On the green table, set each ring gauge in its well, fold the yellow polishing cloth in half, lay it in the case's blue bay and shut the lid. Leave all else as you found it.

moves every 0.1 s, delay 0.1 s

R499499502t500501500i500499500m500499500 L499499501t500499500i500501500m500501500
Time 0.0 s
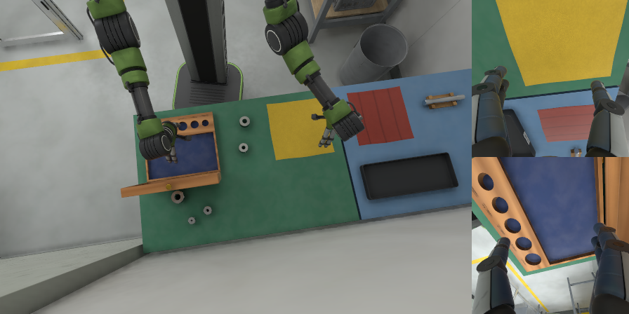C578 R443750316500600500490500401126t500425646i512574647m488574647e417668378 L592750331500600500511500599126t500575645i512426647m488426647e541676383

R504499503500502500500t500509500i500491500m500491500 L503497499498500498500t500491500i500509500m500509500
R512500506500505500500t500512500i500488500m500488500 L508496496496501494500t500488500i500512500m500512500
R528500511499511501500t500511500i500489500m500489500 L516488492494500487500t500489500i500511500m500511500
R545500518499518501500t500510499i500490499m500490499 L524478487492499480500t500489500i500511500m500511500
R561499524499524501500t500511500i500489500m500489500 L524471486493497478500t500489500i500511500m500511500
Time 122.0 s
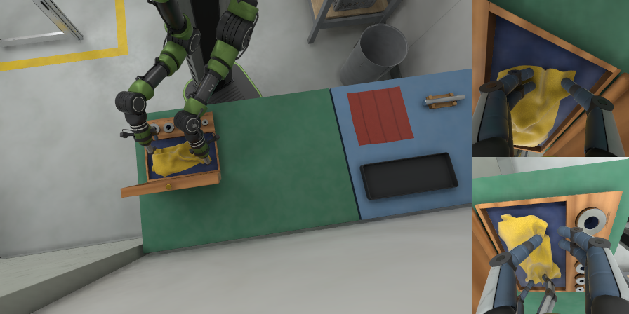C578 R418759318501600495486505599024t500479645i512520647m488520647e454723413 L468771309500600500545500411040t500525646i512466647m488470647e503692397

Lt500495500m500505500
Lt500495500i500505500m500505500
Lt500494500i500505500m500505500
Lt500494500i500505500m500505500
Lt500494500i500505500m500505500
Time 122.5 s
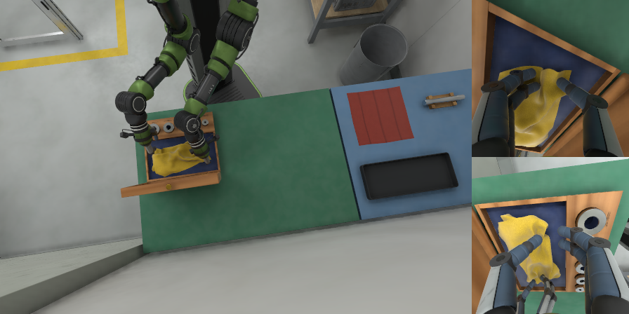C578 R418759318501600495486505599024t500479645i512520647m488520647e454723413 L468771309500600499545500411027t500517646i512470647m488477647e503692397

L500500501t500494500i500505500m500505500
Lt500494500i500506500m500505500
Lt500494500m500505500
Lt500494500i500506500m500505500
L501500502t500493500i500506500m500506500
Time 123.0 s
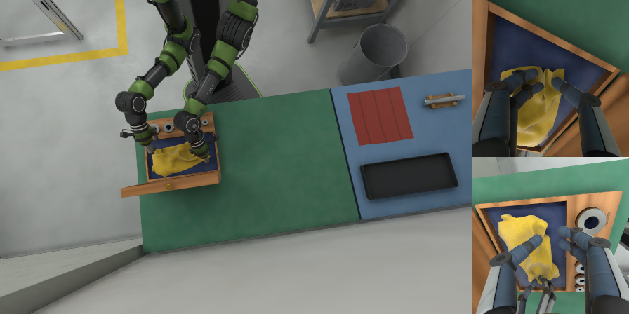C578 R418759318501600495486505599024t500479645i512520647m488520647e454723413 L468771309500600499545500411014t500509646i512473647m488484647e503692397

Lt500493499i500507499m500506499
Li500507499m500506499
Li500507499m500506499
Li500506500
Li500505500m500506500
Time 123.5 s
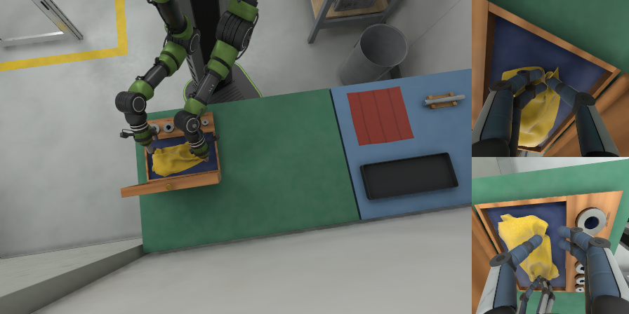C578 R418759318501600495486505599024t500479645i512520647m488520647e454723413 L468771309500600499545500411002t500503646i512480647m488488647e503692397

Li500505500m500501500
Li500506499m500501499
Li500506500
Li500506499
Li500506500
Lt500492496i500507497m500507497
Lt500482489i500515493m500515493
Lt500473482i500522489m500523489
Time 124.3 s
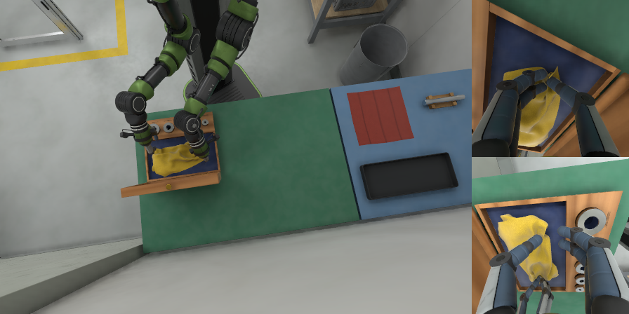C578 R418759318501600495486505599024t500479645i512520647m488520647e454723413 L468771309500600499545500411000t500502646i512487647m488489647e503692397

Lt500473481i500522489m500524489
Lm500523489
L500496502
L500492502
L500485501
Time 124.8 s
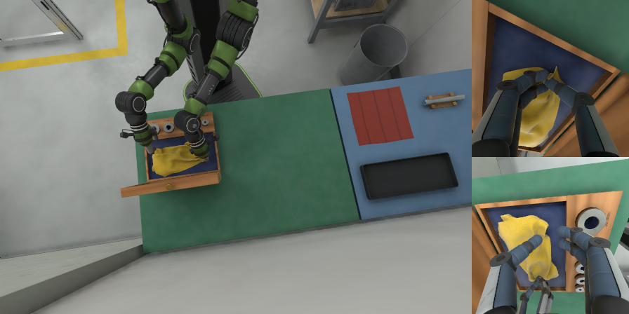C578 R418759318501600495486505599024t500479645i512520647m488520647e454723413 L468771309500600499545499411000t500500644i512489646m488491646e503692397

L500477501
L500472501
L501471502
L501476502
L500482501
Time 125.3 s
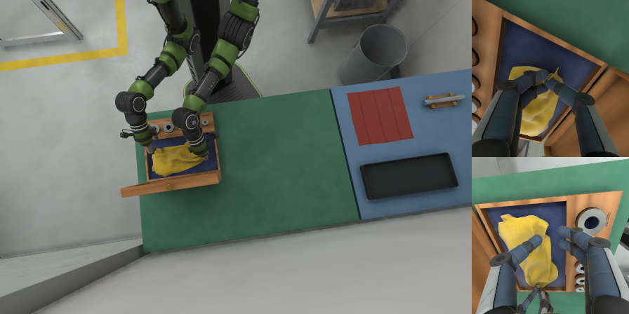C578 R418759318501600495486505599024t500479645i512520647m488520647e454723413 L468763309500600499545499411000t500500644i512489646m488491646e504695399

L500489501
hold
hold
hold
hold
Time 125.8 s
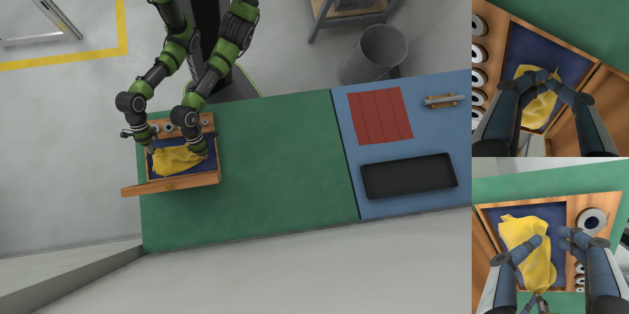C578 R418759318501600495486505599024t500479645i512520647m488520647e454723413 L468759309500600499545499411000t500500644i512489646m488491646e504695399

L501492502
L502483502499500499500
L503469503
L503456505498500498500
L504446506497500498500
L505440506497500498500
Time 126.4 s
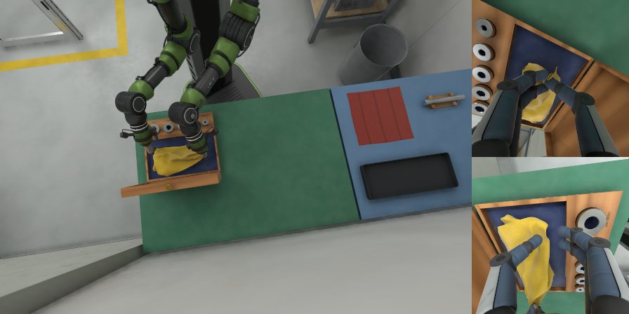C578 R418759318501600495486505599024t500479645i512520647m488520647e454723413 L469751309501600498545498411000t500500644i512489646m488491646e505697401

L509438507497500498500
L514437507497500498500
L521438508497500498500
R501499500t500496500i500505500m500505500 L528438509497500498500
R505496498500500499500t500487500i500513500m500513500 L533439509497500498500
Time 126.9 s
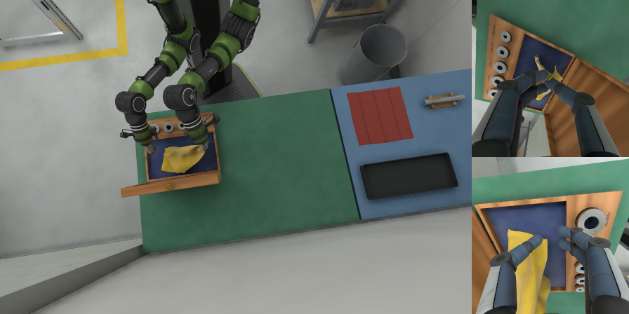C578 R418759318501600495486505599024t500479645i512520647m488520647e454723413 L473727311503600493545493411000t500500644i512489646m488491646e506698402

R510493495500499498500t500483500i500518500m500517500 L536440510497500498500
R518487489500498495500i500514500 L538442510497500498500
R525483484500497493500 L540446510497500498500
R531479480500496491500 L544452511497500498500
R536477480500495489500 L548457511
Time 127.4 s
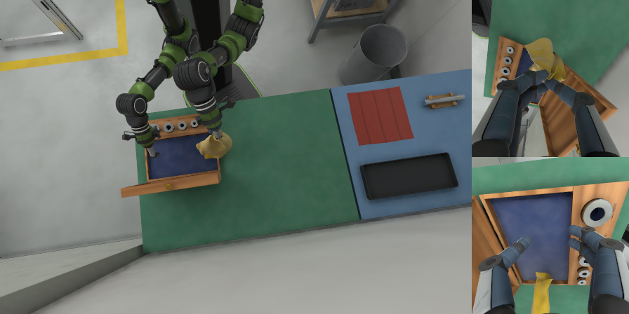C578 R423756315505600495485506599058t500462645i512537647m488537647e452723411 L487704314505599489545487411000t500500644i512489646m488491646e509698400

R540476483500494487500 L552462512498500498500
R544476489500493484500 L553465512
R548477496501491481500 L553468512
R551478502501490478500 L551471512499500499500
R553478506501489476500 L547477511
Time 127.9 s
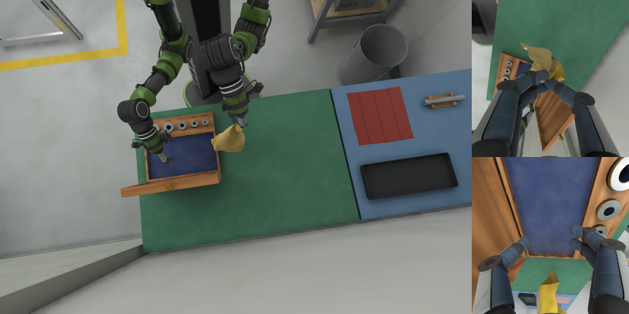C578 R439747308523597497478509597059t500461645i512538647m488537646e448724404 L506689318507599486544484412000t500500644i512489646m488491646e516699398

R553479509500489475500 L543483509499500499500
R554479509500489474500 L536489507
R553480509501489474500 L529493506
R551481509501489476500 L520495505
R546483508501490478500 L513497504
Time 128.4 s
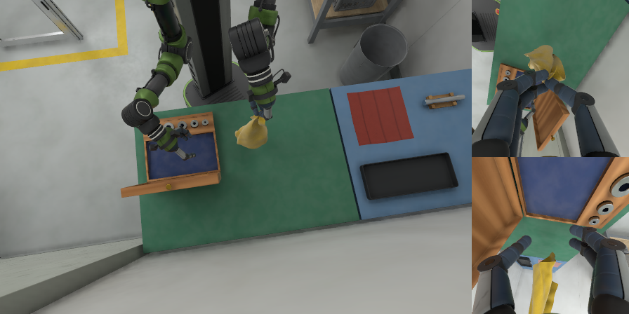C578 R461739310553585503468517593059t500461645i512538647m488537646e448724403 L523683320508599485544483412000t500500644i512489646m488491646e523699396

R535487507500493483500
R523491505500495489500
R512495503
R506497502500499497500
hold
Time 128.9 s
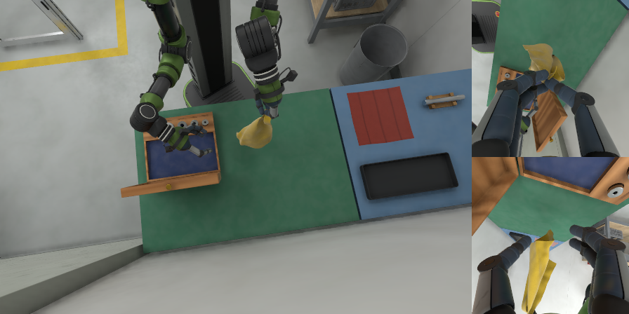C578 R474734313569572510463524590059t500461645i512538647m488537646e447724403 L526682321508599485544483412000t500500644i512489646m488491646e525699395

hold
hold
hold
hold
hold
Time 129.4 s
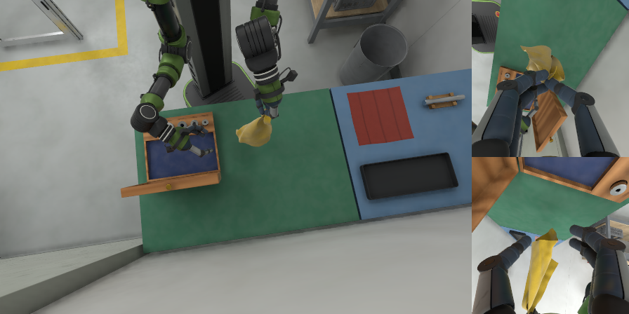C578 R475734312570571510463524590059t500461645i512538647m488537646e447724404 L526682321508599485544483412000t500500644i512489646m488491646e525699395

hold
hold
hold
hold
hold
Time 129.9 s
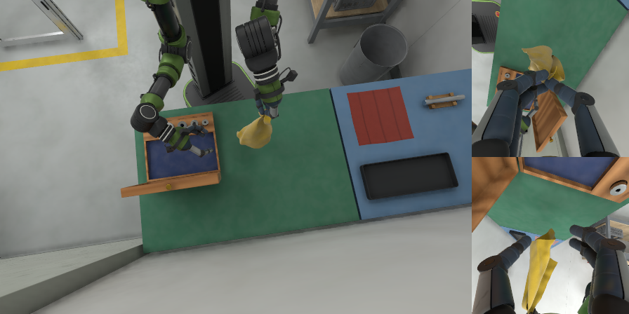C578 R475734313570571510463524590059t500461645i512538647m488537646e447724404 L526682321508599485544483412000t500500644i512489646m488491646e525699395

hold
hold
hold
hold
hold
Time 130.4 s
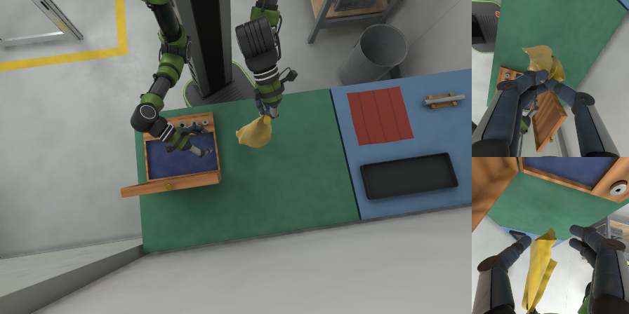C578 R475734313570571510463524590059t500461645i512538647m488537646e447724404 L526682321508599485544483412000t500500644i512489646m488491646e525699395

hold
hold
hold
hold
hold
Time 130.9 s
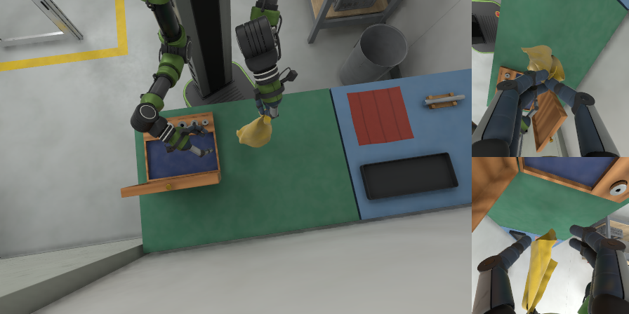C578 R475734312570571510463524590059t500461645i512538647m488537646e447724404 L526682321508599485544483412000t500500644i512489646m488491646e525699395

hold
hold
hold
hold
hold
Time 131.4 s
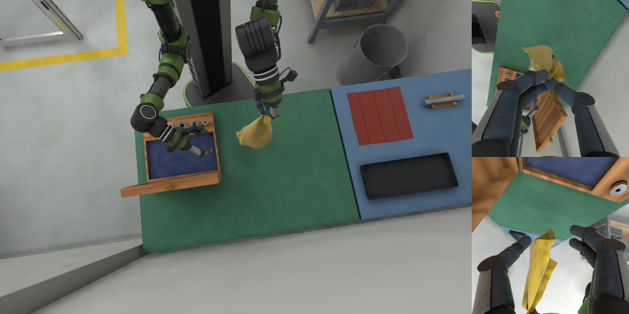C578 R475734312570571510463524590059t500461645i512538647m488537646e447724404 L526682321508599485544483412000t500500644i512489646m488491646e525699395

hold
hold
hold
hold
hold
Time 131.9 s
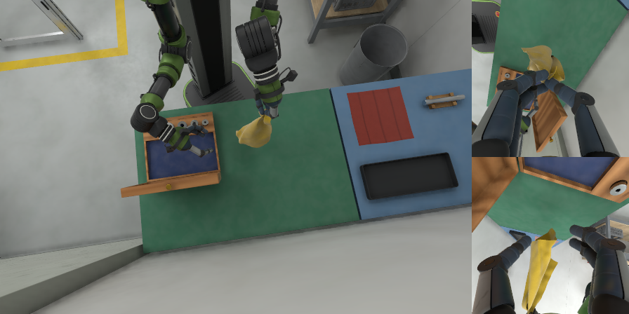C578 R475734312570571510463524590059t500461645i512538647m488537646e447724404 L526682321508599485544483412000t500500644i512489646m488491646e525699395

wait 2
R503499504497496502500t500505500i500495500m500495500
R507498508494492504500
R514497513488484507500t500505500i500495500m500495500
R520496518482477510500t500501500i500499500m500499500
R524495522477472512500t500508499i500494499m500494499
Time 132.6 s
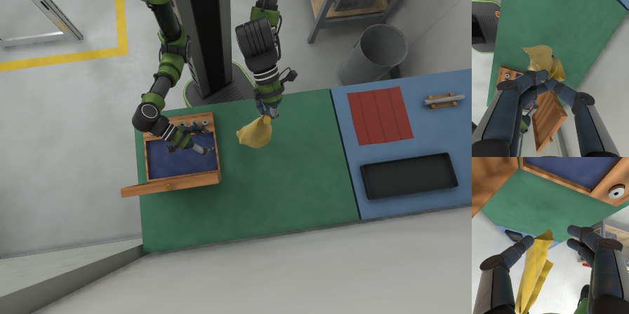C578 R477733314566574511456527585051t500465645i512534647m488533647e447724404 L526682321508599485544483412000t500500644i512489646m488491646e525699395

R525493524474469513500t500503500i500497500m500497500
R526492524472467512500t500510498i500492499m500492499
R526490524472466511500t500499500i500499500m500500501
R526489524471466509500i500501500
R526487524471466508500t500496501
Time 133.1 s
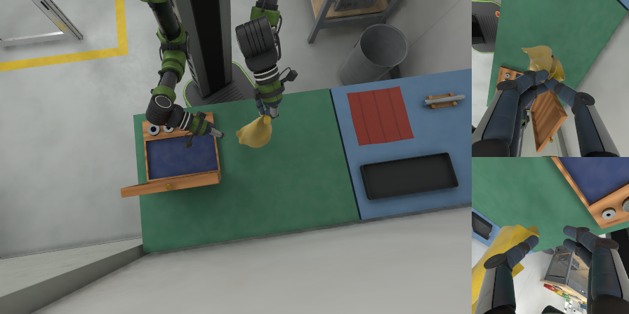C578 R486732322548587507422540548037t500473644i512528646m488527646e446724407 L526682321508599485544483412000t500500644i512489646m488491646e525699395

R526486524471466506500m500501500
R526484524471466505500
R526483525471466503500
R528482525470466501500
R532484524470470498500
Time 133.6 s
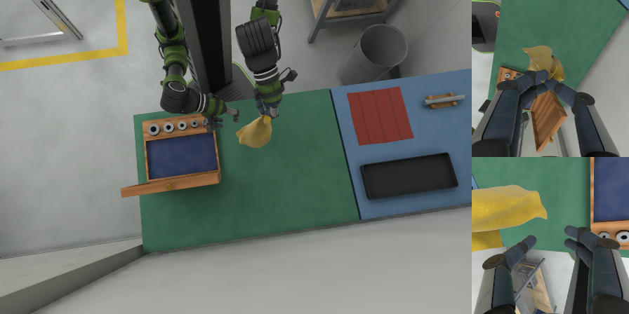C578 R496726331540591491409539490043t500469645i512530646m488529647e444724409 L526682321508599485544483412000t500500644i512489646m488491646e525699395

R536487522470475494500
R541491518470482488500
R543493516470488484500
R539495514469493482500
R533496513469497483500
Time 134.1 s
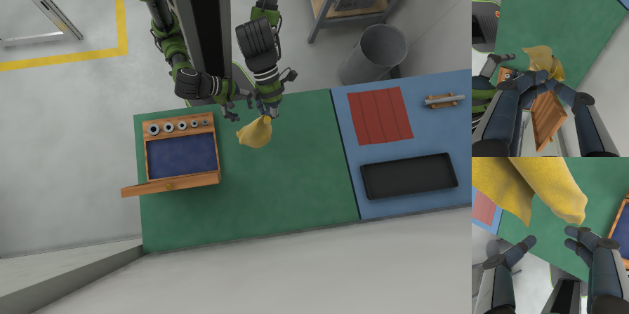C578 R511721338553579469422532447043t500469645i512530646m488530647e439722417 L526682321508599485544483412000t500500644i512489646m488491646e525699395

R523496513468500485500
R515496512468502487500
R507496511470504490500
R501497510474504493500
R499497508481504496500
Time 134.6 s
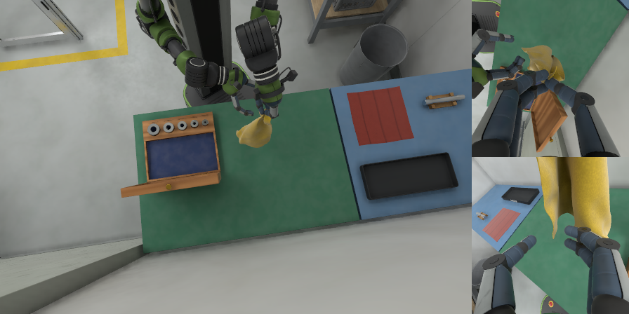C578 R521719342566548443428521434043t500469645i512530646m488530647e424716431 L526682321508599485544483412000t500500644i512489646m488491646e525699395

hold
R499499503494501499500
hold
hold
hold
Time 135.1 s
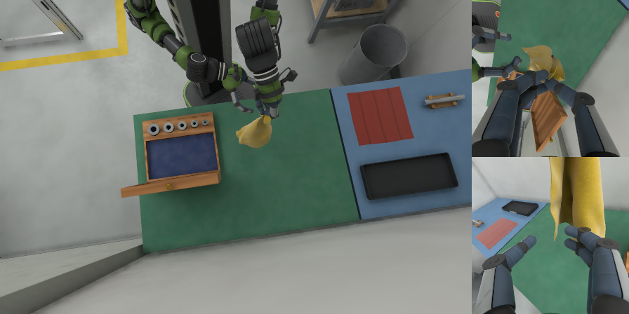C578 R520718343566535434426513433043t500469645i512530646m488530647e416712435 L526682321508599485544483412000t500500644i512489646m488491646e525699395

hold
R501500500
R503502496t500504500i500496500m500495500
R506504491
R509506486t500504500i500496500m500495500
R511507482t500504500i500496500m500495500
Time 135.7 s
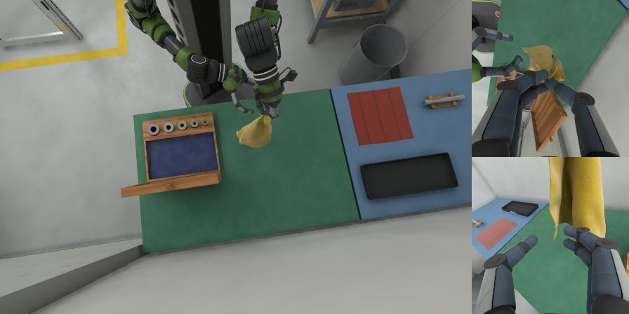C578 R521719342566535434427512433038t500472645i512527646m488526647e418713434 L526682321508599485544483412000t500500644i512489646m488491646e525699395

R511508481t500504500i500496500m500495500
R510507482t500504500i500496500m500495500
R509506485t500504500i500496500m500495500
R506504491t500504501i500496501m500495500
R504502495t500504501i500496501m500495500
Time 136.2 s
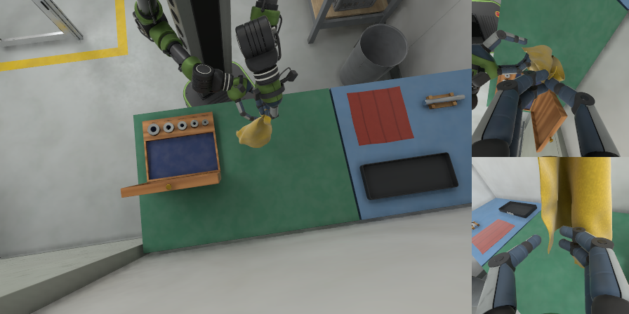C578 R525722334566535434427512433026t500478645i512522646m488520647e424717428 L526682321508599485544483412000t500500644i512489646m488491646e525699395

Rt500505500i500495500m500495500
Rt500506500i500494500m500495500
Rt500506500i500494500m500494500
Rt500506500i500494500m500494500
Rt500506500i500494500m500494500
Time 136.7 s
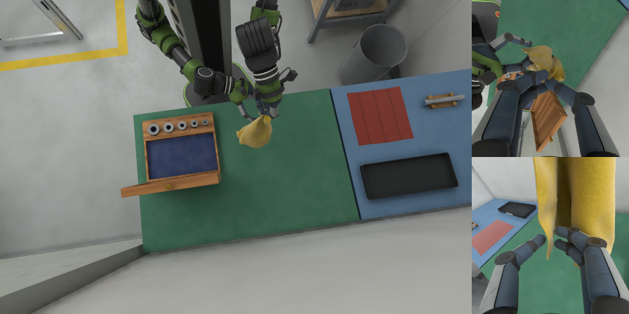C578 R526723333566535434427512433011t500485646i512515647m488512647e425718427 L526682321508599485544483412000t500500644i512489646m488491646e525699395

Rt500506500i500494500m500494500
Rt500506500i500494500
R500499502t500506500i500494500m500494500
Rt500506499i500494499m500494499
Rt500506499i500493499m500494499
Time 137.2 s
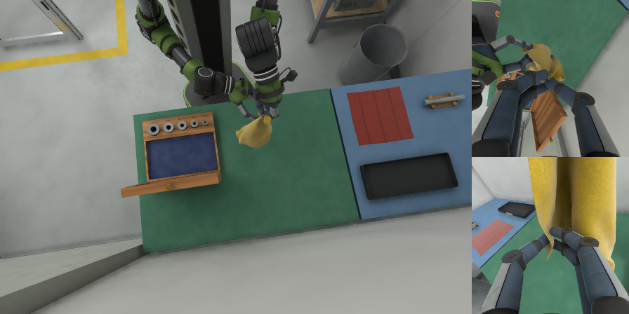C578 R526723333566535434427512433000t500493646i512507647m488506648e425718427 L526682321508599485544483412000t500500644i512489646m488491646e525699395

Rt500514493i500490495m500488494
Rt500524486i500481490m500480489
Rt500533478i500475485m500473484
hold
Rt500531479
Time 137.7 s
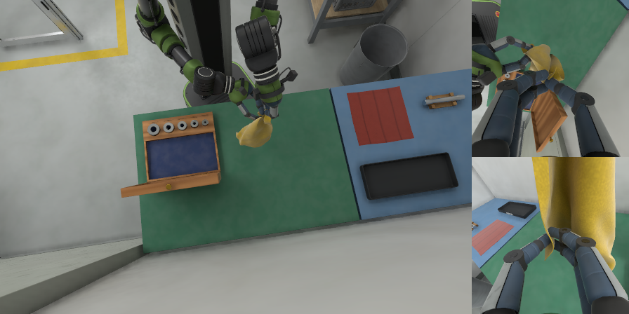C578 R526723333566535434427512433000t500495646i512504647m488505648e425718427 L526682321508599485544483412000t500500644i512489646m488491646e525699395

hold
hold
hold
hold
R497497499500500501500 L502502497499499501500
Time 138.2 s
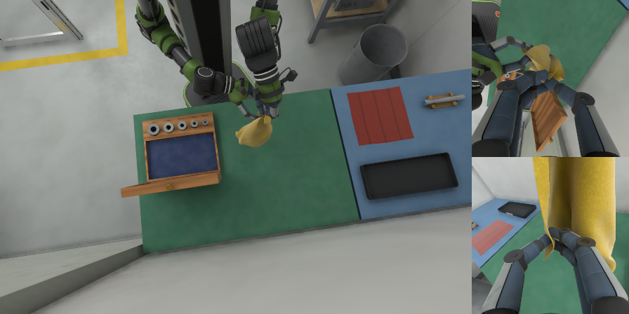C578 R526723333566535434427512433000t500495646i512503646m488505647e425718427 L526682321508599485544483412000t500500644i512489646m488491646e525699395

R492495496501499502500 L504505491498497503500
R485490492502498504500 L507511482497494505500
R478486488502497506500 L510515474496492507500
R472483485503497508500 L512519468495491509500
R469482483503496509500 L513522464495490510500
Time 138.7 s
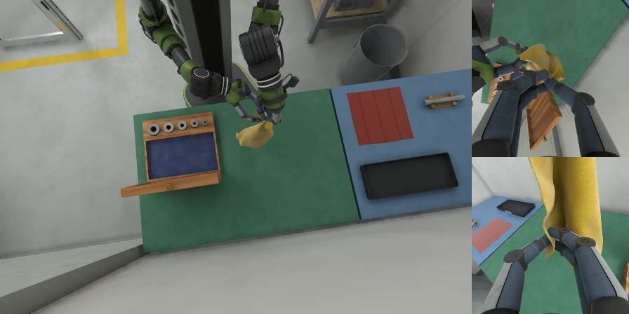C578 R522720331566538435427511432000t500495646i512503646m488505647e429718427 L527685316505598483549483415000t500500644i512489646m488491646e527699395

R469480480504496510500 L513523462494489511500
R470480477504496510500 L512524462494489511500
R473479473504496511500 L510525462494488512500
R476479470504496511500 L509526462494488512500
R479478468504496511500 L508526463493488512500
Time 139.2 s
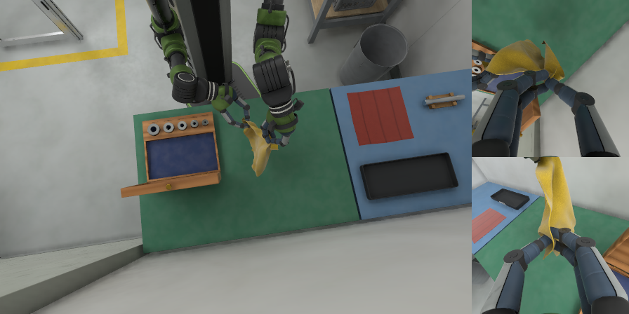C578 R510713322564549441430506428000t500495646i512503647m488505647e441722418 L532694301493597477563486424000t500500644i512489646m488492646e532698393

R482480469504496511500 L507524465493489511500
R485482474503496509500 L506520471494490509500
R489486480502497507500t500530480 L505515479496492507500
R493491489 L503509488497495505500
hold
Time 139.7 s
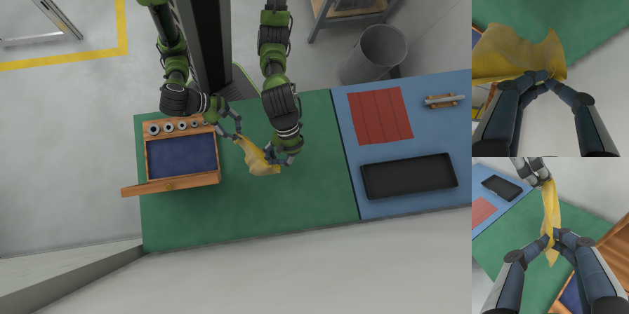C578 R503707310560560448434501425000t500495646i512503647m488505647e447724395 L534703287484593468575491435000t500500644i512489646m488492646e534696391

hold
R499498502
hold
hold
hold
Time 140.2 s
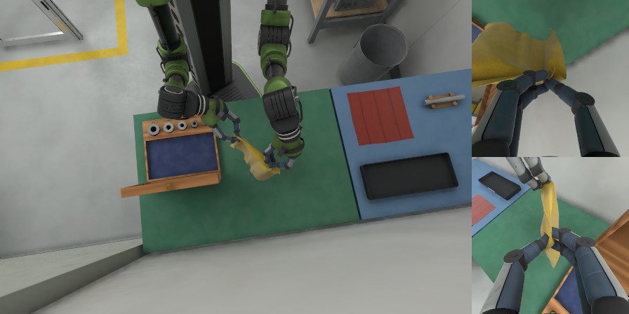C578 R502705309559562448434500424000t500495646i512503647m488505647e447724391 L534705285482592467577492436000t500500644i512488646m488492646e535696391

hold
hold
hold
hold
hold
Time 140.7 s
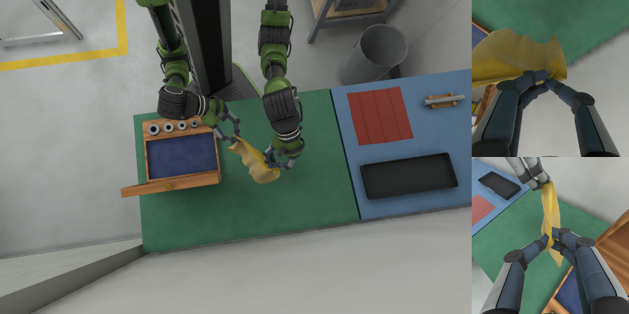C578 R502705308559562448434500424000t500495646i512503647m488505647e447724391 L534705285482592467577492436000t500500644i512488646m488492646e535696391

hold
hold
hold
hold
hold
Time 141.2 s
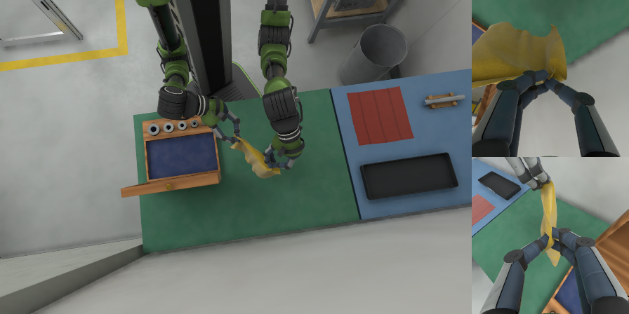C578 R502705308559562448434500424000t500495646i512503647m488505647e447724391 L534705285482592467577492436000t500500644i512488646m488492646e535696391

hold
hold
hold
hold
hold
